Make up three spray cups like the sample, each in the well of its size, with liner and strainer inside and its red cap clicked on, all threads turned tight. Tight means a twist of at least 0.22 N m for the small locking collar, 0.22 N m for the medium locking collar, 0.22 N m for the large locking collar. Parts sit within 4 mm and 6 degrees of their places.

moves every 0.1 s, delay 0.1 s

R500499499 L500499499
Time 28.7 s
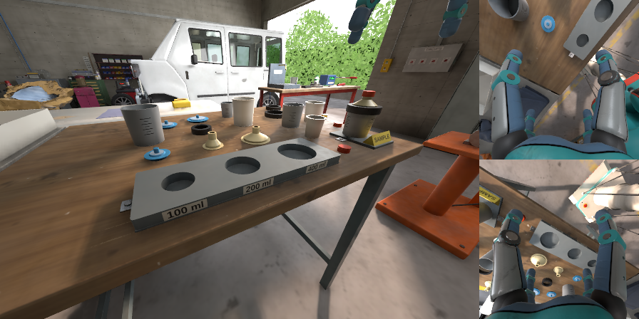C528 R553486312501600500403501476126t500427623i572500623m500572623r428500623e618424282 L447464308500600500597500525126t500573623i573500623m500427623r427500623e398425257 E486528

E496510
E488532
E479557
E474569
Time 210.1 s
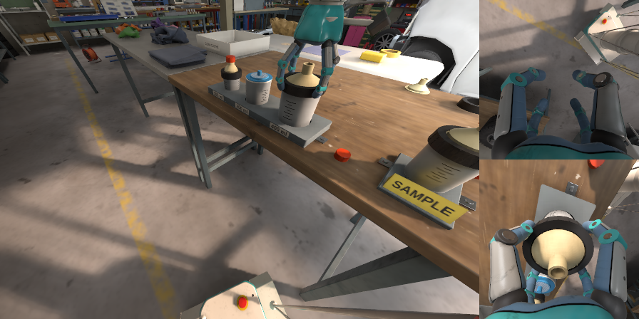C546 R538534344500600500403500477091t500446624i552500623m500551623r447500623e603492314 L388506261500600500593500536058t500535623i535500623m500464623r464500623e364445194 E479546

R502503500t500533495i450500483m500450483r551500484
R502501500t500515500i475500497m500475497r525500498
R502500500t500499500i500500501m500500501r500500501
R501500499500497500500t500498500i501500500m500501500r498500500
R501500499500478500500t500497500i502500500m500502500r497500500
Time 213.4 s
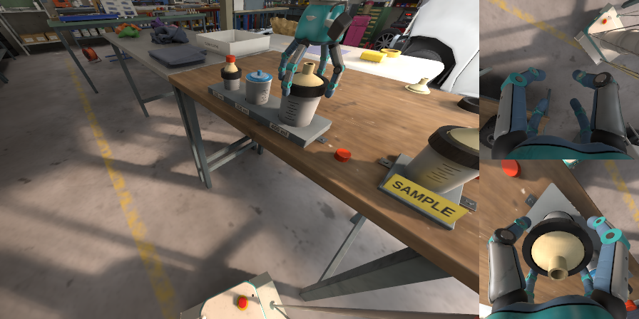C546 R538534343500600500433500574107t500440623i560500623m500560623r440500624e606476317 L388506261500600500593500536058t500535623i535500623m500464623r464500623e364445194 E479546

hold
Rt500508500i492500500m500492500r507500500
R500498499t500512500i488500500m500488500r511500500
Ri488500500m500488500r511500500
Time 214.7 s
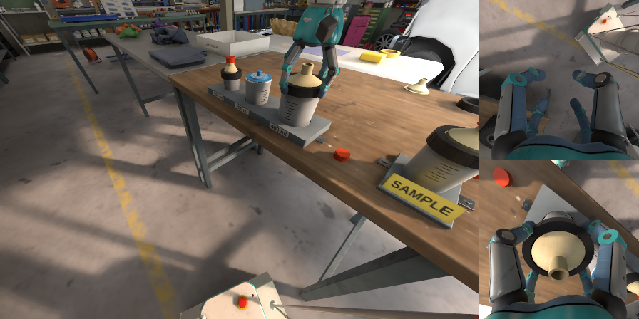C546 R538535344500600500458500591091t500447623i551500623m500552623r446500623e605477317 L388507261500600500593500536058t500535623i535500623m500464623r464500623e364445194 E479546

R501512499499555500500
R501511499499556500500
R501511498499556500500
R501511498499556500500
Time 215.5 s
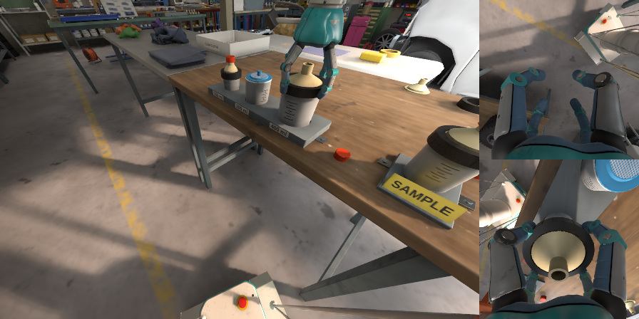C546 R538535344500600501592499538091t500448623i551500623m500552623r447500623e605481316 L388506261500600500593500536058t500535623i535500623m500464623r464500623e364445194 E479546

R500511498499555500500
R500511498498556500500
R500511498499556501500
R499511498499556501500
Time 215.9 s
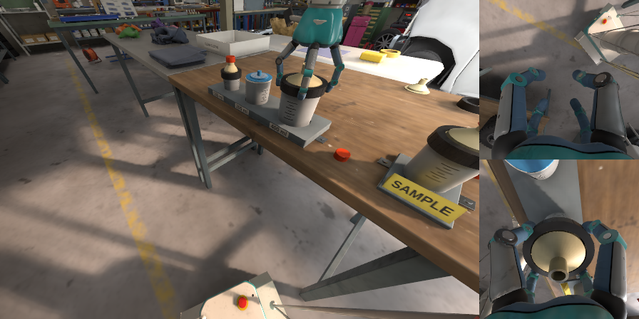C546 R538535344501600501592500460091t500448623i551500623m500552623r447500623e605483316 L388506261500600500593500536058t500535623i535500623m500464623r464500623e364445194 E479546

R499510498499555501500
R499510498499555501500
R499510499499555501500e498516496
R499510499499556501500
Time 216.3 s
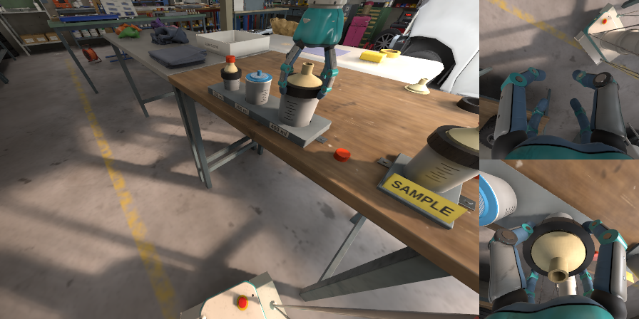C546 R538535344501600501535500406091t500448623i551500623m500552623r447500623e604486315 L388506261500600500593500536058t500535623i535500623m500464623r464500623e364445194 E479546

R499510499500556501500
R499510499500556500500
R499510499499556501500
R500510499499556501500
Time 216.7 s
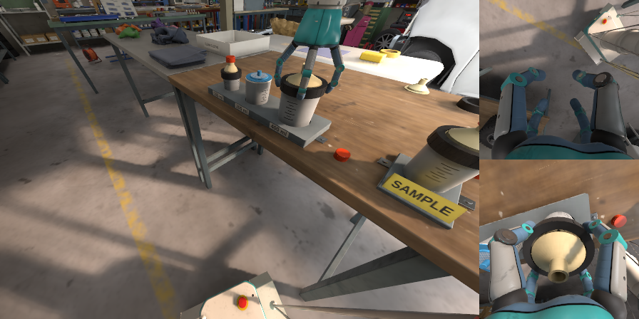C546 R538535344501600500456501410091t500448623i551500623m500552623r447500623e603490315 L388506261500600500593500536058t500535623i535500623m500464623r464500623e364445194 E479546

R500510500500556500500
R500510500500552500500
R500510500500534500500
hold
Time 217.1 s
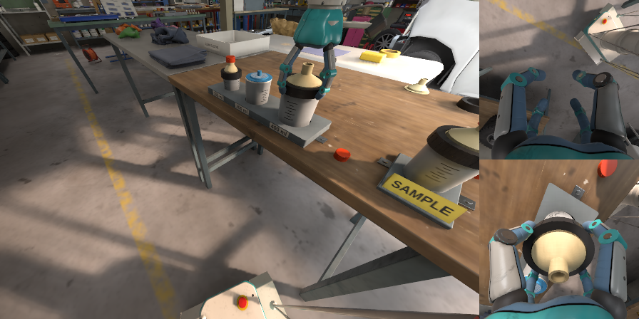C546 R538535344500600500405500468091t500447623i551500623m500552623r447500623e602494314 L388506261500600500593500536058t500535623i535500623m500464623r464500623e364445194 E479546

hold
hold
R500504500t500519499i471500496m500470496r530500497
R500499500t500501500i500500501m500500501r500500501
R500499500t500499500i501500500m500501500r499500500
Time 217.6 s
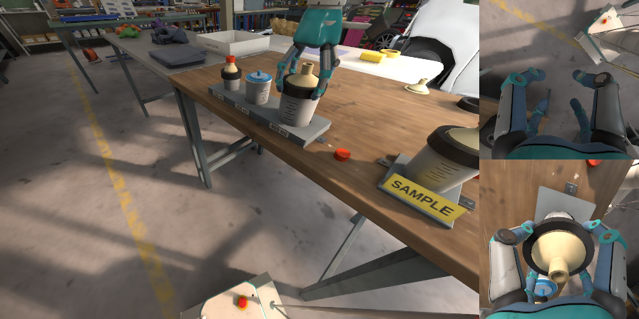C546 R538535344500600499402500479091t500447623i551500623m500552623r447500623e602494314 L388506261500600500593500536058t500535623i535500623m500464623r464500623e364445194 E479546

R501499499501497500500t500498500i502500500m500502500r498500500
R500499499501478500500t500497500i502500500m500503500r497500500e504490502
R500499499500457500500t500493500i507500500m500506500r493500500
R500499500500446500500t500494500i506500500
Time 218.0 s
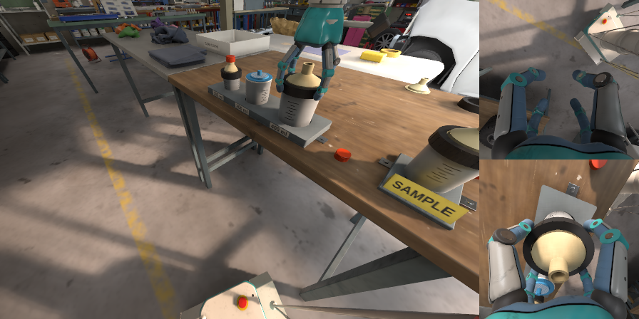C546 R538535343501600500406500467098t500444623i554500623m500555623r444500624e603492314 L388506261500600500593500536058t500535623i535500623m500464623r464500623e364445194 E479546

R500499499500444500500t500497500r498500500
R500499499501444500500
R501498499501445501500
R501498499500445500500
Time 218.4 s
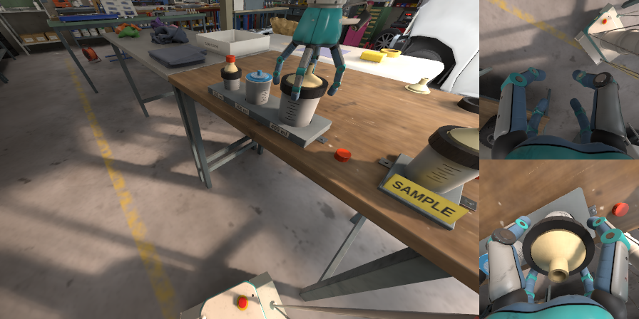C546 R538535343501600500459500409108t500439623i560500623m500560623r439500624e604488315 L388506261500600500593500536058t500535623i535500623m500464623r464500623e364445194 E479546

R500499499500444500500
R500499500500444500500
R500499500501444500500
R500499499501445500500
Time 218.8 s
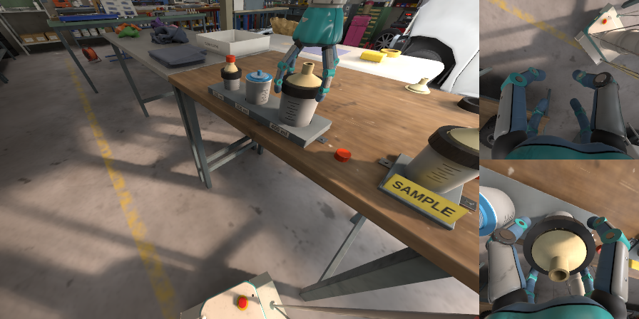C546 R538535343500600500539500408108t500439623i560500623m500560623r439500624e605485315 L388506261500600500593500536058t500535623i535500623m500464623r464500623e364445194 E479546

R500499499500444500500
R501498500500444500500
R501498500501444500500
R500499499501444500500
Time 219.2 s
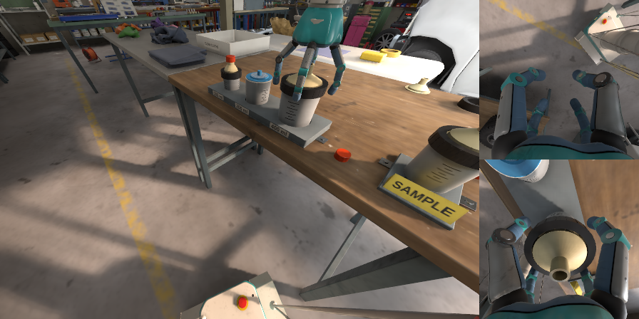C546 R538535343500600500594500465108t500439623i560500623m500560623r439500624e605482316 L388506261500600500593500536058t500535623i535500623m500464623r464500623e364445194 E479546

R500499499500444500500
R500499499500444500500
R500499499500445500500
R500499499500444500500
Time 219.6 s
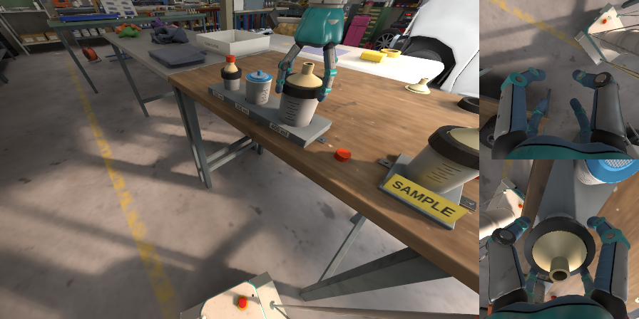C546 R538535343500600500594500535108t500439623i560500623m500560623r439500624e605480316 L388506261500600500593500536058t500535623i535500623m500464623r464500623e364445194 E479546

R501498500500449500500
R501498500501467500500
R500499499500488500500
hold
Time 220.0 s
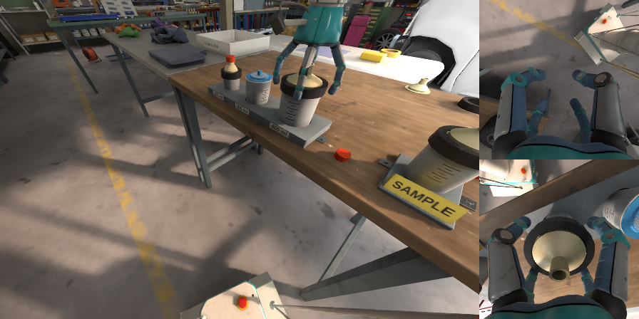C546 R538535343500600500541500591108t500439623i560500623m500560623r439500624e605478316 L388506261500600500593500536058t500535623i535500623m500464623r464500623e364445194 E479546

R500499499500500500500
Rt500505500i496500500m500496500r503500500
R501498500t500513500i488500500m500488500r511500500
Ri488500500m500488500
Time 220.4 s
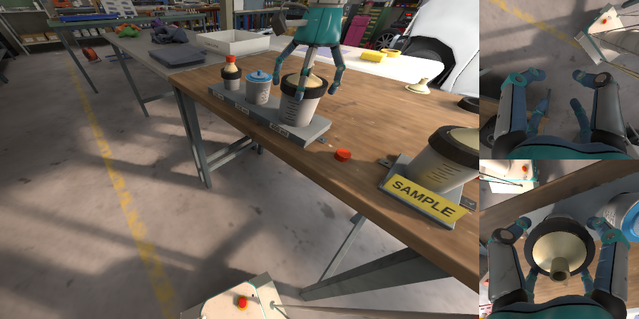C546 R538535343500600500539500592103t500442623i558500623m500559623r441500624e605478316 L388506261500600500593500536058t500535623i535500623m500464623r464500623e364445194 E479546

Rt500508500i489500500m500489500r510500500
R500498499t500502500i490500500m500489500r508500500
R500499499t500518499i468500495m500467495r531500496
R500500499t500533494i450500485m500449485r550500486
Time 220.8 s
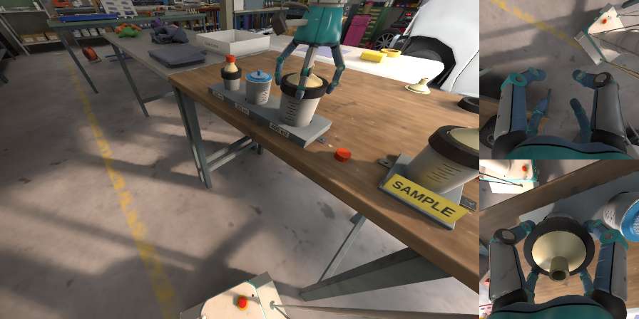C546 R538535343500600500539500592094t500447623i553500623m500554623r446500623e605478316 L388506261500600500593500536058t500535623i535500623m500464623r464500623e364445194 E479546

R500506499t500538491i445500480m500445480r555500481
R500511499500504500500
R500512499500523500500
R500511499499543500500t500536492
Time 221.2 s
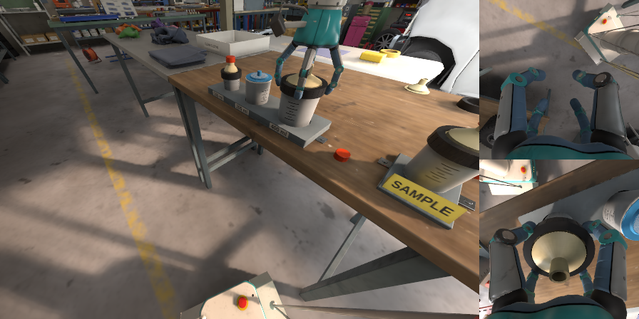C546 R538535344500600500545500589091t500448623i552500623m500553623r447500623e605479317 L388506261500600500593500536058t500535623i535500623m500464623r464500623e364445194 E479546

R500511499499553500500
R500511499499556500500
R500511498499557500500
R500511498499557500500
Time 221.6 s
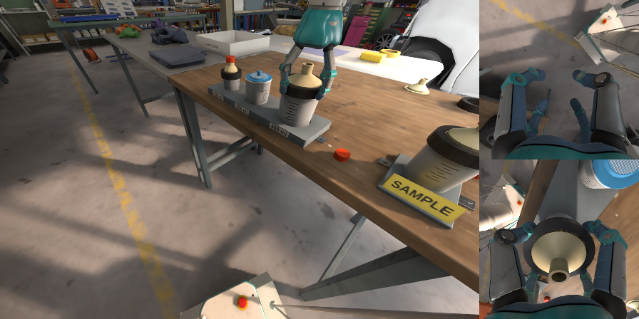C546 R538535344500600501594500534091t500448623i552500623m500553623r447500623e605480317 L388507261500600500593500536058t500535623i535500623m500464623r464500623e364445194 E479546

R500511498499557500500
R500511498499556500500
R500511498499556500500
R500511498499556500500
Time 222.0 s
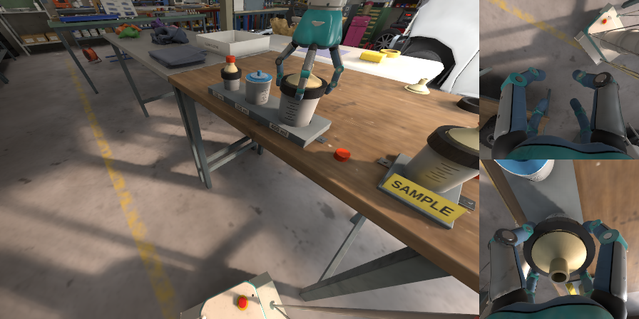C546 R538535344500600501589500454091t500448623i552500623m500553623r448500623e605483316 L388506261500600500593500536058t500535623i535500623m500464623r464500623e364445194 E479546

R500511498499557500500
R500510498499556501500
R500510498499556501500
R500510498499557500500
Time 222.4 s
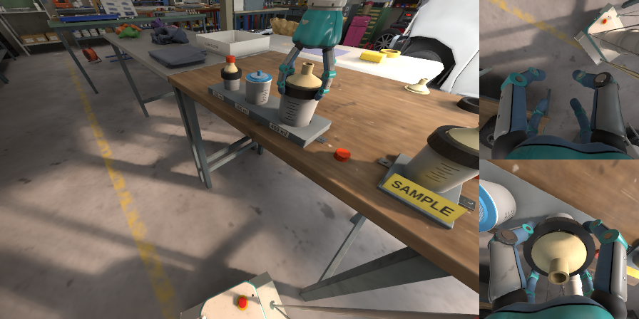C546 R538535344500600501527501404091t500448623i552500623m500552623r448500623e605485315 L388506261500600500593500536058t500535623i535500623m500464623r464500623e364445194 E479546

R500510498498556500500
R500510498499556501500
R500510498499557501500
R501510499499557501500
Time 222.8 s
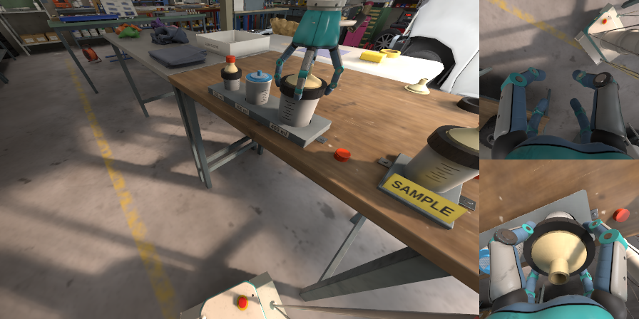C546 R538535344501600501448501414091t500448623i552500623m500552623r448500623e604489315 L388506261500600500593500536058t500535623i535500623m500464623r464500623e364445194 E479546

R501510500499557501500
R501510499499553500500e497517494
R500510499499535501500
R501510499500514501500
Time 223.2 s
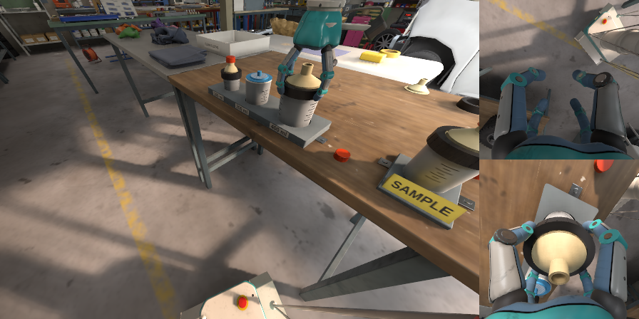C546 R538536344501600500404501473091t500448623i552500623m500552623r448500623e602493314 L388507261500600500593500536058t500535623i535500623m500464623r464500623e364445194 E479546

R501510500
hold
R501509500t500527496i457500489m500456489r543500489
R501504500t500510500i484500500m500484500r516500500
R501498500t500499500i501500500m500501500r499500500
R501497500t500498500i502500500m500502500r498500500
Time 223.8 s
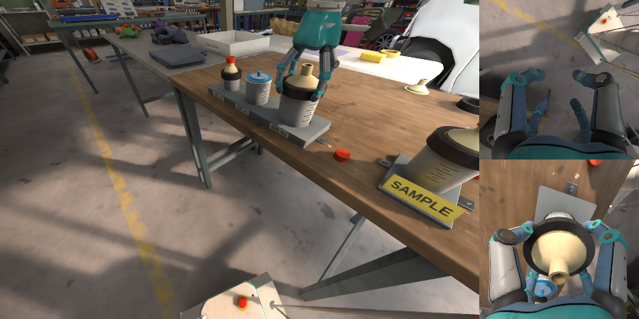C546 R538536344501600500402501478092t500448623i552500623m500553623r447500623e602494313 L388507261500600500593500536058t500535623i535500623m500464623r464500623e364445194 E479546

R500497499t500497500i503500500m500503500r497500500
R500496499t500497500i503500500m500503500r497500500
R500494499t500490500i509500500m500509500r490500500
R500486500t500492500i507500500m500507500r492500500e501489504
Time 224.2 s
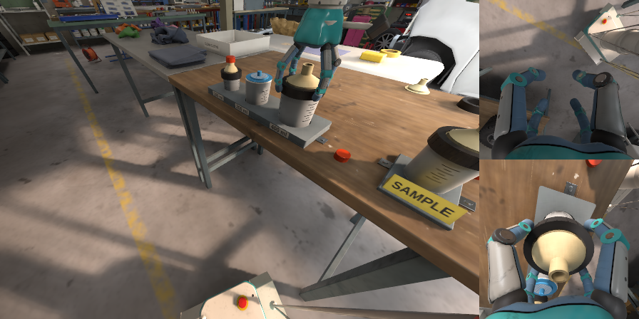C546 R538535343500600500402500479099t500444623i556500623m500556623r444500623e603494313 L388507261500600500593500536058t500535623i535500623m500464623r464500623e364445194 E479546

R500479500t500495500r496500500e502481506
R500478499m500501500e502481506
R500482498e502484504
R501489499t500501500e502490502
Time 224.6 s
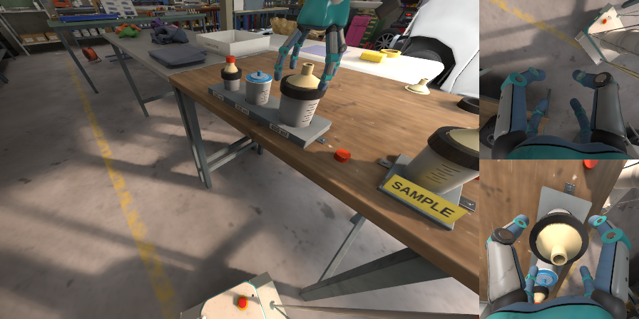C546 R538528343500600500402500479113t500437623i562500623m500563623r437500623e603487315 L388507261500600500593500536058t500535623i535500623m500464623r464500623e364445194 E479546

hold
hold
hold
R501491498500495500500t500504500i495500500m500496500r503500500
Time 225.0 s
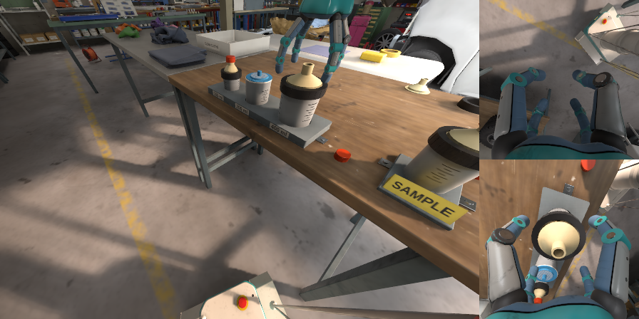C546 R538525343500600500402500479112t500438623i562500623m500563623r437500623e604485316 L388507261500600500593500536058t500535623i535500623m500464623r464500623e364445194 E479546

R503483495500489500500t500512500i488500500m500488500r511500500e504484502
R508478486500482500500i488500500m500488500r511500500e513476499
R515478475500477500500t500509500i488500500m500488500r511500500
R522481463500475500500i488500500m500488500r511500500
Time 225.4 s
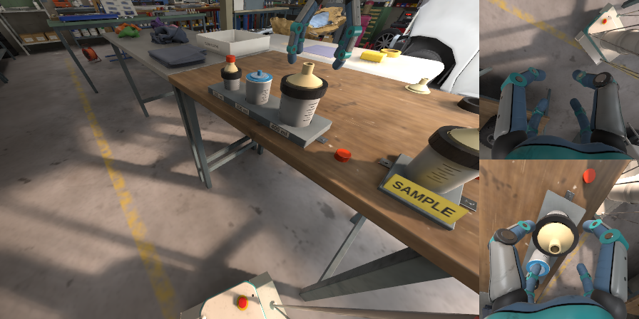C546 R540519339500600500408500461091t500448623i552500623m500552623r447500623e606479316 L388507261500600500593500536058t500535623i535500623m500464623r464500623e364445194 E479546

R528488455500475500500t500504500i488500500m500488500r511500500
R528503453500475500500t500505500i489500500m500488500r511500500
R526517456500474499500t500507500i495500500m500495500r510500500
R520533466500475499500t500508500i496500500m500495500r505500500
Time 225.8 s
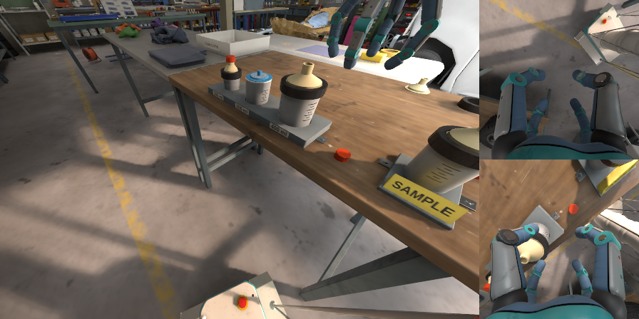C546 R551517321500600500429500429072t500454623i539500623m500539623r459500624e620473308 L388506261500600500593500536058t500535623i535500623m500464623r464500623e364445194 E479546

R515545477500475500500t500501500m500498500
R509549486499475500500t500509498i483500496m500483496r515500496e509524486
R505545492500475500500t500503500i499500500m500499500r502500500
R502536497500475500500t500505500
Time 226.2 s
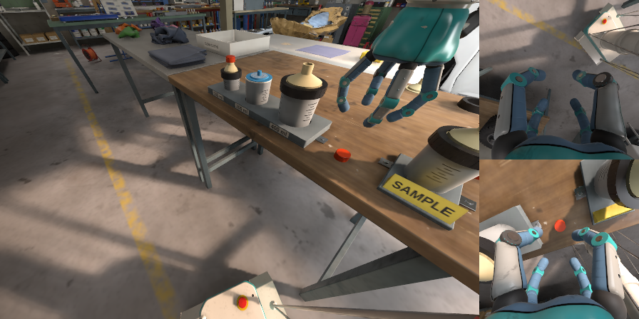C546 R557536312500600500460500408056t500461622i530500622m500530622r469500622e628478299 L388506261500600500593500536058t500535623i535500623m500464623r464500623e364445194 E479546

R501527499500476500500
R500517499500483500500r497500500
R500509499501491500500i501500500m500501500
R500503500
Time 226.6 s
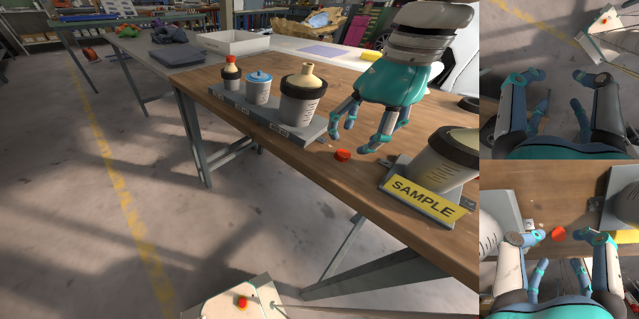C546 R557547311500600500489500401058t500464623i536500623m500536623r465500623e628484298 L388507261500600500593500536058t500535623i535500623m500464623r464500623e364445194 E479546

R500500500500499500500
hold
hold
R501512500t500503500i496500500m500496500r504500500
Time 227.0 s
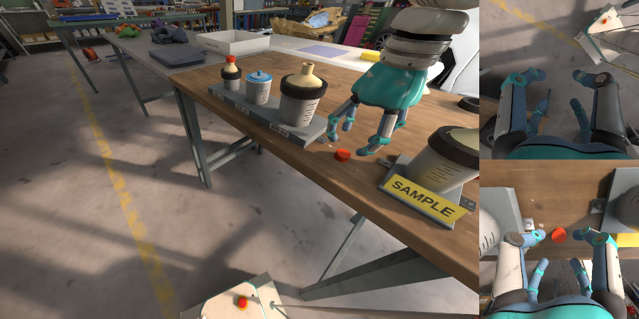C546 R557547311500600500491500400058t500464623i536500623m500536623r464500623e628485298 L388507261500600500593500536058t500535623i535500623m500464623r464500623e364445194 E479546

R501524501t500511500i488500500m500488500r512500500
R501526500t500511500
R501519500t500511500i488500500m500488500r512500500
R500510500t500511500i488500500m500488500r512500500
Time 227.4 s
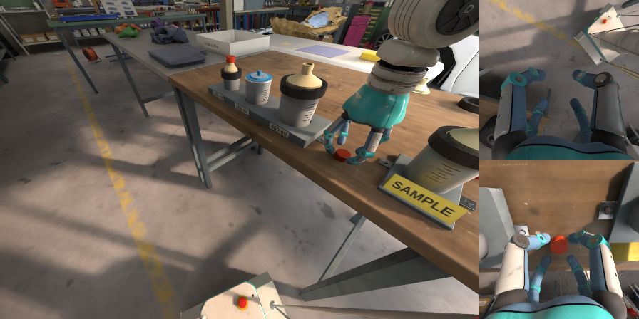C546 R557556312500600500490500400039t500474623i526500623m500526623r474500623e627489296 L388507261500600500593500536058t500535623i535500623m500464623r464500623e364445194 E479546

R500504500t500511500i488500500m500488500r512500500
Rt500511500i488500500m500488500r512500500
Rt500505497i491500495m500490495r509500495
Rt500517489i474500482m500473482r526500482
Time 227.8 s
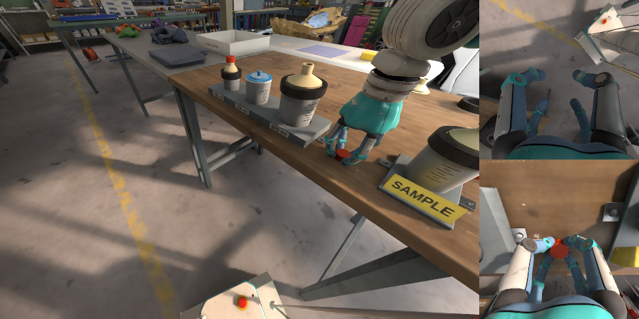C546 R557558312500600500490500400024t500482625i519500625m500519625r481500625e627491296 L388507261500600500593500536058t500535623i535500623m500464623r464500623e364445194 E479546

Rt500527479i462500466m500462466r538500466
Rt500529478i460500464m500461464r539500464
Rt500528479i461500466m500461465r539500466
R500496499m500462466r538500467
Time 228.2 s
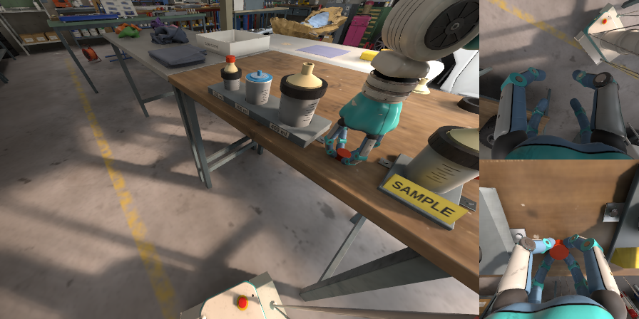C546 R557558312500600500490500400021t500483622i517500622m500517623r483500622e627491296 L388507261500600500593500536058t500535623i535500623m500464623r464500623e364445194 E479546

R500492499t500527480
R500485500
R500476500
R499466502
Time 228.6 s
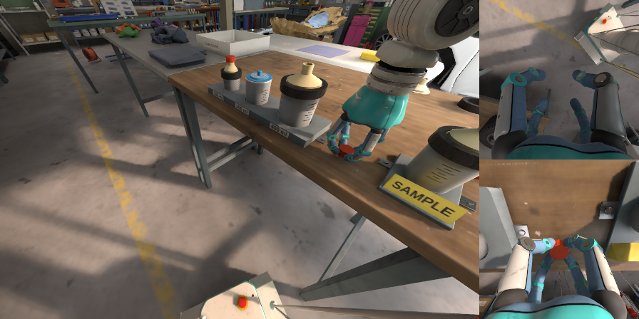C546 R557554312500600500490500400021t500483622i517500622m500517623r483500622e627490296 L388507261500600500593500536058t500535623i535500623m500464623r464500623e364445194 E479546

R497458504
R494451509
R490447514
R486447522
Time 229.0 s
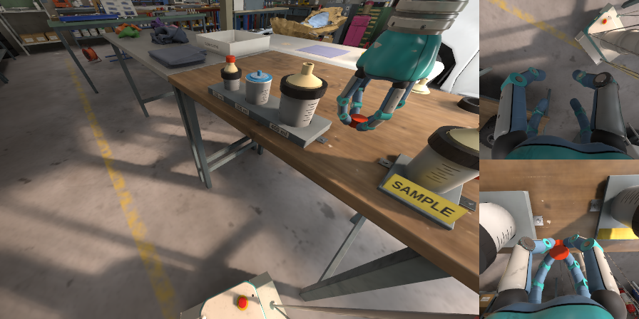C546 R555536315500600500490500400021t500483622i517500622m500517623r483500622e627482299 L388507261500600500593500536058t500535623i535500623m500464623r464500623e364445194 E479546

R481452530
R476459537
R473467541e465492527
R473478540e469486523
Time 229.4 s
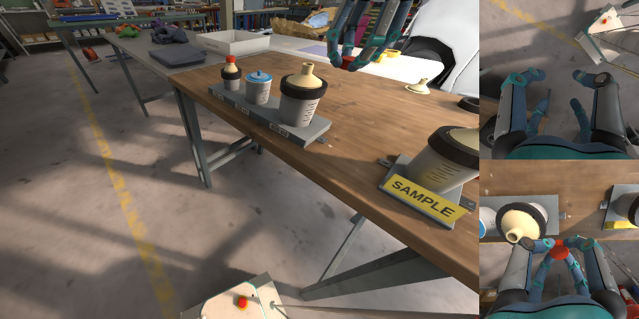C546 R547517329500600500490500400021t500483622i517500622m500517623r483500622e617476309 L388507261500600500593500536058t500535623i535500623m500464623r464500623e364445194 E479546

R477490536500500501500e472489518
R484502526
R493511512
R498511503
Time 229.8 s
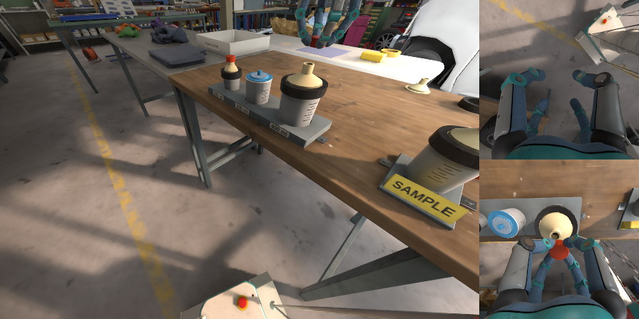C546 R538515342500600499490499400021t500483622i517500622m500517623r483500622e606472317 L388506261500600500593500536058t500535623i535500623m500464623r464500623e364445193 E479546

R500507499
R500503499
hold
hold
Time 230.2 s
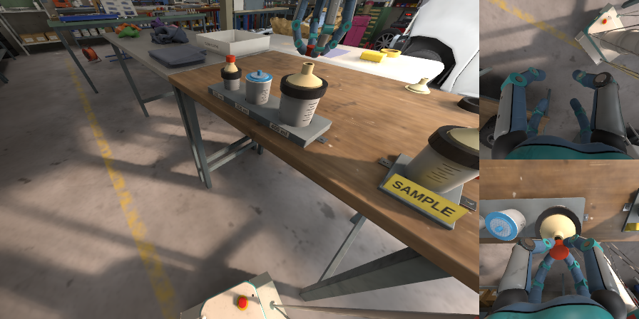C546 R538518343500600500490500400021t500483622i517500622m500517623r483500622e605474317 L388506261500600500593500536058t500535623i535500623m500464623r464500623e364445194 E479546

hold
R501499499
R501501500
R501502501
R501503501
R501503501
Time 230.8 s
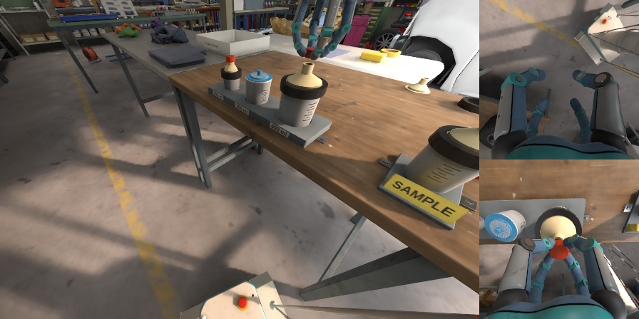C546 R538519343500600500490500400021t500483622i517500622m500517623r483500622e605475317 L388506261500600500593500536058t500535623i535500623m500464623r464500623e364445194 E479546

R500503501
R500503501
R500504500
R500504499
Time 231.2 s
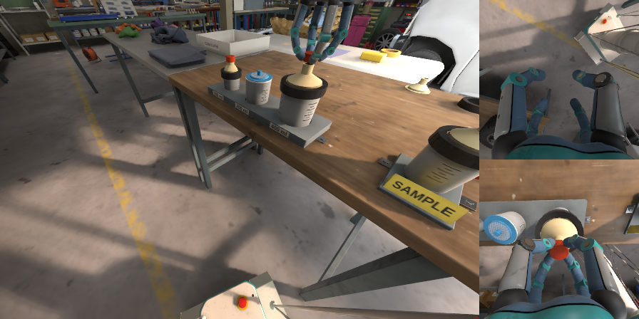C546 R538521344500600500490500400021t500483622i517500622m500517623r483500622e605476317 L388506261500600500593500536058t500535623i535500623m500464623r464500623e364445194 E479546

R500503499
R501503499
R501504499
R501504500
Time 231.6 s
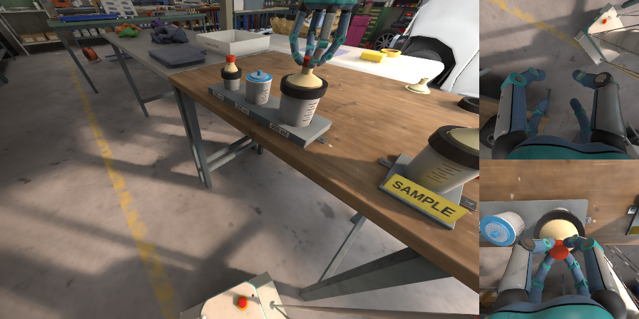C546 R538523344500600500490500400021t500483622i517500622m500517623r483500622e605477317 L388506261500600500593500536058t500535623i535500623m500464623r464500623e364445194 E479546

R500504500
R500504499
R501498499
hold
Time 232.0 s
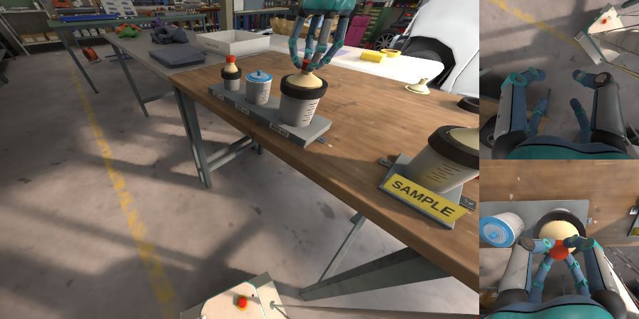C546 R538524344500600500490500400021t500483622i517500622m500517622r483500622e605477317 L388506261500600500593500536058t500535623i535500623m500464623r464500623e364445194 E479546

R500499500
hold
hold
hold
R501503499
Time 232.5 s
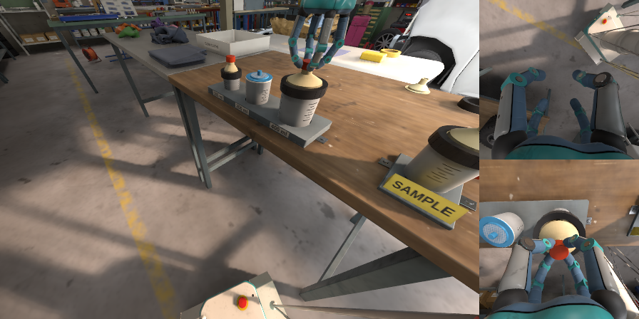C546 R538524344500600500490500400021t500483622i517500622m500517622r483500622e605477317 L388506261500600500593500536058t500535623i535500623m500464623r464500623e364445194 E479546

R501508499
R501510499
R501513499
hold
